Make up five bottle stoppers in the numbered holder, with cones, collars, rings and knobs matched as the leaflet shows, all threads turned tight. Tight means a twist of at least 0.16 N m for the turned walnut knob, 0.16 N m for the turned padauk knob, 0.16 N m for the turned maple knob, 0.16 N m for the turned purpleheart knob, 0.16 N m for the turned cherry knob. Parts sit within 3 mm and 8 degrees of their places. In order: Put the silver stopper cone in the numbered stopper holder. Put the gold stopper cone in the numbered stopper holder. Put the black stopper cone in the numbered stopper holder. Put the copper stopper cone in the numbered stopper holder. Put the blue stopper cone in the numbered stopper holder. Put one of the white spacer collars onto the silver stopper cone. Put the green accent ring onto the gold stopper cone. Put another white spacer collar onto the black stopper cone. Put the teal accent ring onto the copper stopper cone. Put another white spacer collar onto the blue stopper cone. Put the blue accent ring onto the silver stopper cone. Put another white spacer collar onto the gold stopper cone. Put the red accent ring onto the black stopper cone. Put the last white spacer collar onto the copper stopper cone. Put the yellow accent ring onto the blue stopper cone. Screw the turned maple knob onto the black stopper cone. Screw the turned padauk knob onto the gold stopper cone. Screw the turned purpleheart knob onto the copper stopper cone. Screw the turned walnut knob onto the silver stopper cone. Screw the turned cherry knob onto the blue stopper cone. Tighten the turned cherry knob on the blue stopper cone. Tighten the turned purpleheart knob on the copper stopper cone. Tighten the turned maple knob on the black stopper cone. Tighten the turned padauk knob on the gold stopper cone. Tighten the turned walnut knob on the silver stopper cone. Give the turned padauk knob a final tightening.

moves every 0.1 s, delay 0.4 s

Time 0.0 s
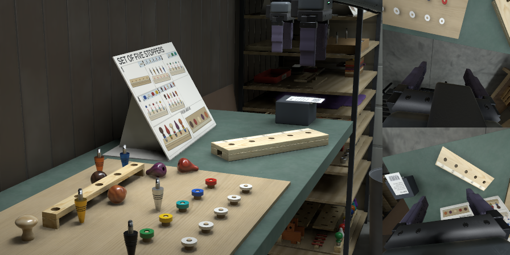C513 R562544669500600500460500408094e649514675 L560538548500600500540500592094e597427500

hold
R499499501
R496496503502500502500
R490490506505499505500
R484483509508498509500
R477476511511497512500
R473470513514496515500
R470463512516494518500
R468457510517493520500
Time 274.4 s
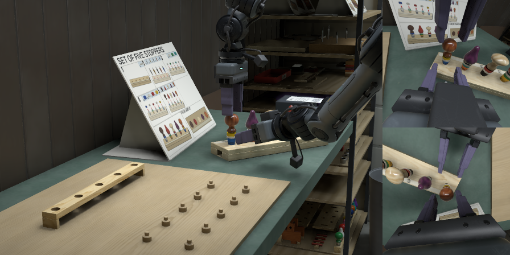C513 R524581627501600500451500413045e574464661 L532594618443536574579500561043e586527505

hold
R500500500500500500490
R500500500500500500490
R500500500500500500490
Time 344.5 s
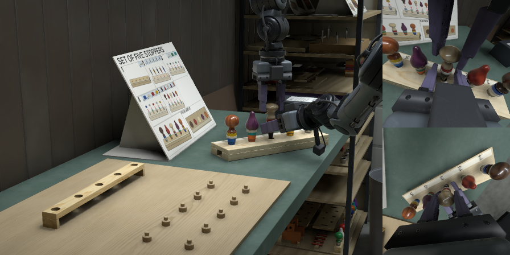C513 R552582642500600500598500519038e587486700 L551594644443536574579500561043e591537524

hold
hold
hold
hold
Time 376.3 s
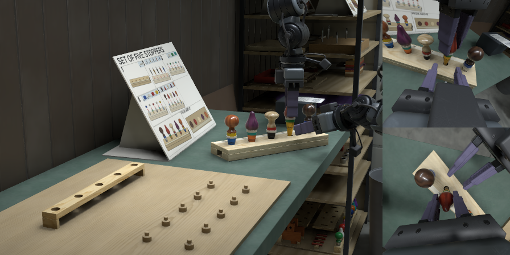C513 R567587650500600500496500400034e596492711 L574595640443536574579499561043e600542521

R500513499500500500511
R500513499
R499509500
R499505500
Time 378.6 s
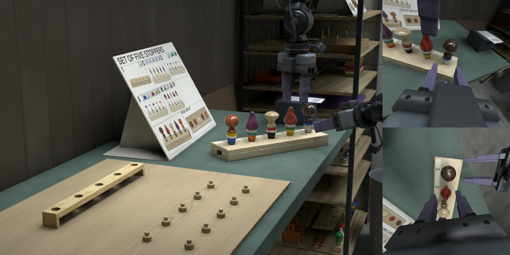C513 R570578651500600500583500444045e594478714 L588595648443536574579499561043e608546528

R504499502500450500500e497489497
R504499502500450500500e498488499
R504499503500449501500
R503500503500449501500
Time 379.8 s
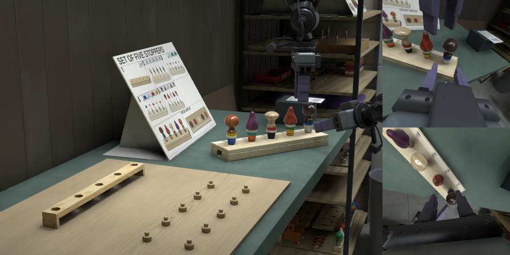C513 R574577654500600500492500600045e593466713 L588595648443536574579499561043e608547528

R504499502500450500500e502500503
R505500502500450500500e503503504
R504501503500449500500e502501503
R504500503500449500500e503503504
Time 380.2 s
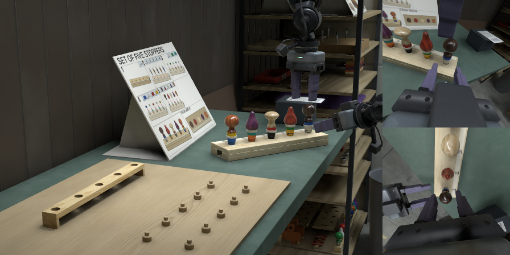C513 R577577655500600500424500565045e593465714 L588595648443536574579499561043e607547528

R504500502500451500500e502501503
R504500502500453500500e501496501
R503500502500460500500e500493500
R503501502500468500500
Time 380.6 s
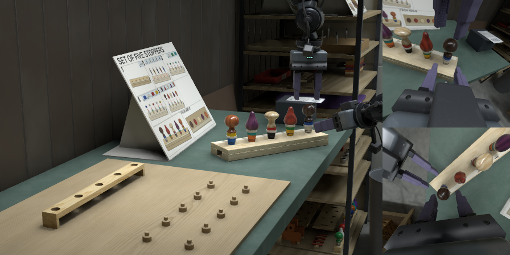C513 R578577656500600500400500493045e594465715 L588595648443536574579499561043e608546528

R501502500500477500500
R501503501500486500500
R501502500500494500500
hold
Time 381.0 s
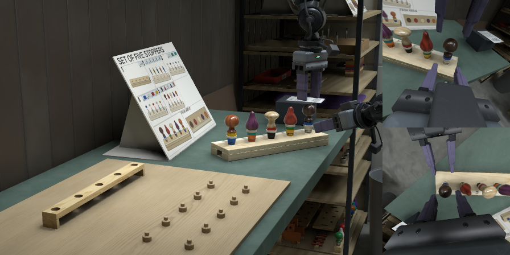C513 R580577657500600500428500430045e595464715 L588595648443536574579499561043e608546528

R500500500500500500500
hold
R500501500
R499506500
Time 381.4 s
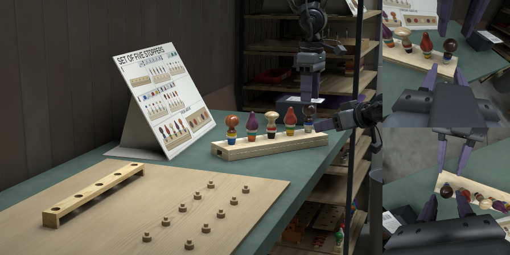C513 R581578658500600500447500415045e595464715 L588595648443536574579499561043e608546528

R499511499
R500515499
R500516500500500500460
R500515501500500500460
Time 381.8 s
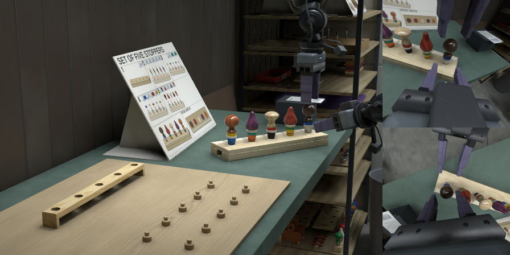C513 R581578658500600500447500415045e595464715 L588595648443536574579499561043e608546528

R500511500500500500460
R500506500
hold
R500500500500500500463
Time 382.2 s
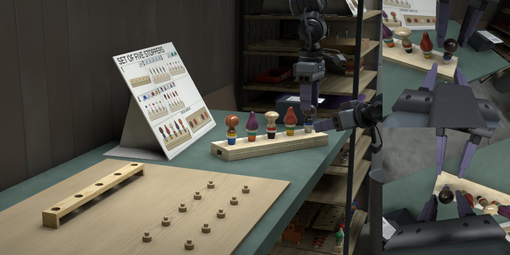C513 R580585657500600500447500415045e593468714 L588595648443536574579499561043e608546528

hold
hold
hold
hold
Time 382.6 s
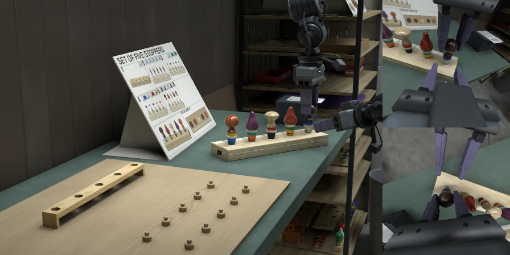C513 R580587657500600500447500415036e593470713 L588595648443536574579499561043e608546528

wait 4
R500500499
hold
hold
R500501500500523500500
R500502500500546500500
R500503500500554500500e505510506
R500503500499554500500
R500503499500555501500
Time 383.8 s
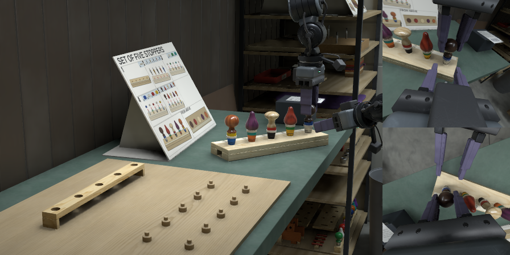C513 R580587657500600500447500415036e593470713 L588595648443536574579499561043e608546528

R500503499500555501500
R500503500500555500500
R500503500499555500500e506510504
R500503500500554501500
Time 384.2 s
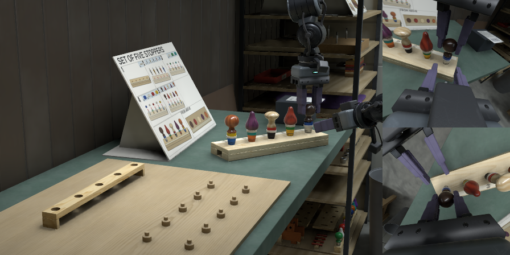C513 R580587657500600500403500474036e595474715 L588595648443536574579499561043e608547528

R500503500500554500500
R500503500500555500500
R500503500500555500500
R500503500500554500500e505508503
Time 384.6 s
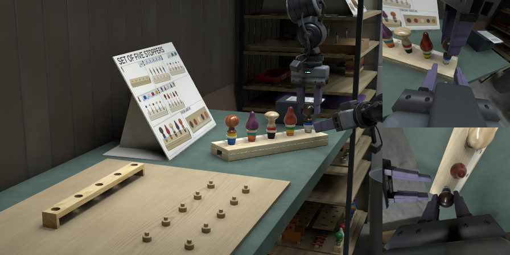C513 R580587657500600500416500554036e598479717 L588595648443536574579499561043e607547528

R500503500500555500500
R500503499500555500500
R500503499500555501500
R500503499499554501500
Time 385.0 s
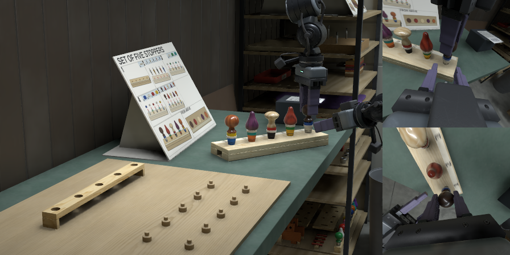C513 R580587657500600500483500598036e600484719 L588595648443536574579499561043e607547528

R500503499499554500500e506507504
R500503499499555500500
R500503499500555501500
R500503499500554501500
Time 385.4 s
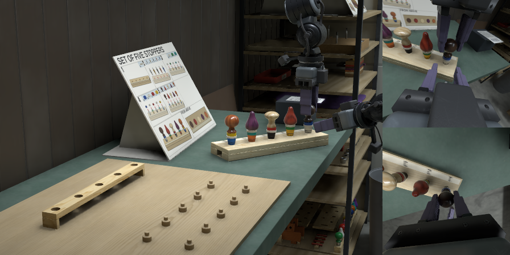C513 R580587657500600501561499579036e602488719 L588595648443536574579499561043e607546528

R500503499499554501500e505507501
R500503500499555501500e501500500
R500503500500555500500e499498500
R500503500500555500500
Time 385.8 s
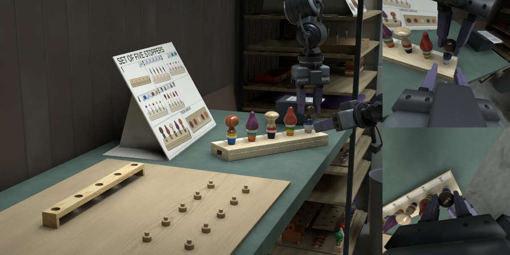C513 R580587657500600501600500508036e604491720 L588595648443536574579499561043e607546528

R500503500500555500510
R500503500500554500500e504507501
R500503500500550500500
R500502500500531500500
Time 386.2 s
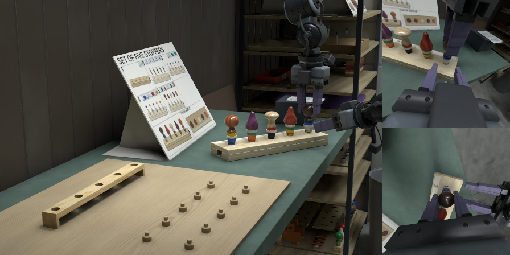C513 R580588657500600500573500432036e605492720 L588595648443536574579499561043e607546528

R500500500500507500500
R500500500500479501500
R500500500500457500500
R500499500500448500500e495491499
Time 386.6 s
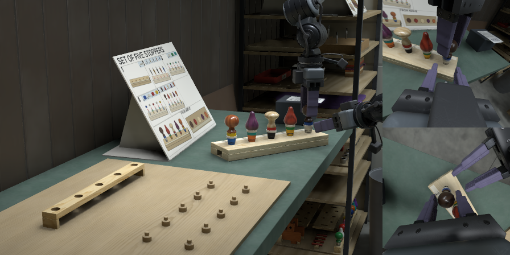C513 R580588657500600500502500400046e607495721 L588595648443536574579499561043e607547528

R500499499500446500500
R500500500500445500500
R500500500500446500500e495491500
R500500500500446500500
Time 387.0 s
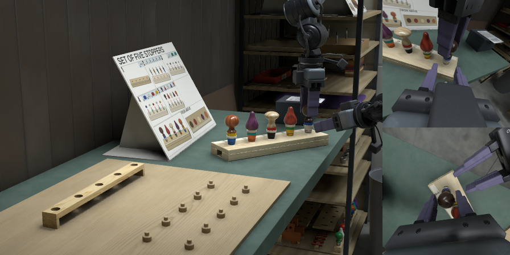C513 R580588657500600500526500403046e606494721 L588595648443536574579499561043e607547528

R500499500500446500500
R500500500500446500500
R500500501500446500500e495490498
R500500500500446500500
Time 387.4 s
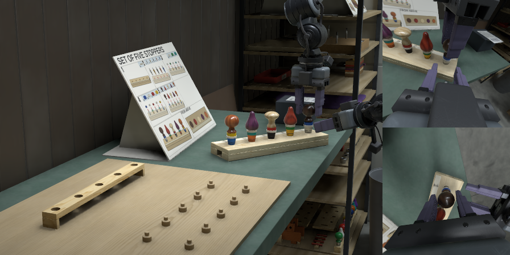C513 R580588657500600500589500454046e604491720 L588595648443536574579499561043e608547528

R499499500500446500500
R500500500500446500500
R500500500500446500500e494490497
R500500500500446500500
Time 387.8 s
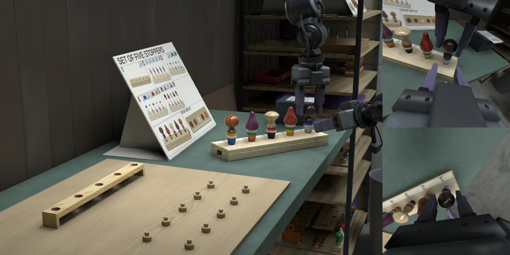C513 R581588657500600500594500535046e602487720 L588595648443536574579499561043e607547528

R500499500500447500500
R501499500500447500500e495490497
R500500499500446500500
R499500500500446500500
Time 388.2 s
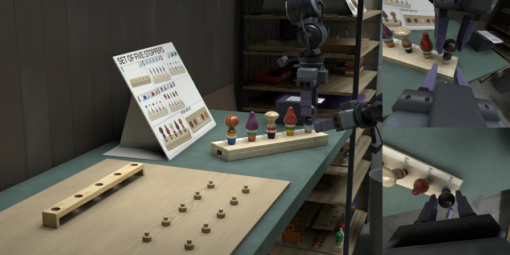C513 R580588657500600500537500593046e600483719 L588595648443536574579499561043e608547528

R500500500500446500500e494488496
R500500500500446500500
R500499500500446499500
R500500501500446499500e500498501
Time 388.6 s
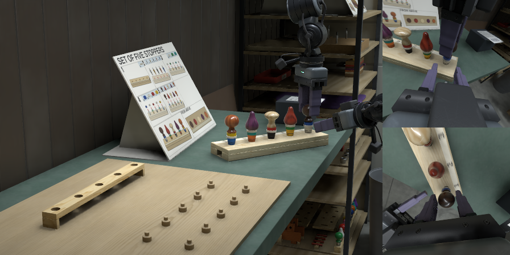C513 R580588657500600500457499590046e597479717 L588595648443536574579499561043e607547528

R500500500500446500500
R501500500500447500500
R499499500499447500460
R500500500499446500460
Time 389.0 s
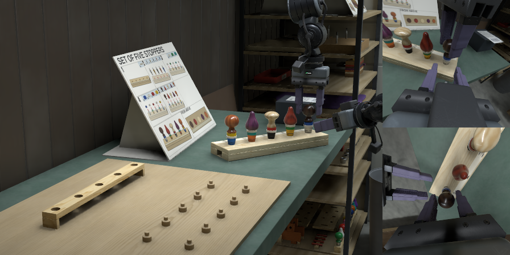C513 R580588657500600500404500529046e595474715 L588595648443536574579499561043e607546528

R500500500500449500460
R500500500500469500500
R499499500500490500463
hold
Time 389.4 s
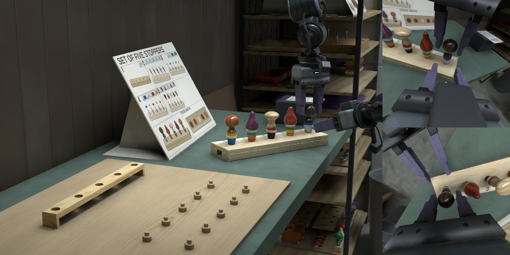C513 R580588657500600500419500441046e593471714 L588595648443536574579499561043e608546528

hold
R500500500
hold
hold
